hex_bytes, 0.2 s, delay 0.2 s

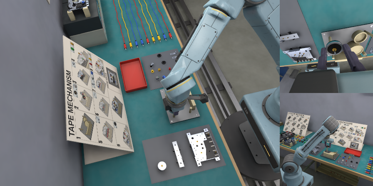R 50 709 338, -1 100 0, -24 0 97, 40. Camera 791, -10 85 51, 99 12 0

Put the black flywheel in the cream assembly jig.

7179268687FF80C7D9940
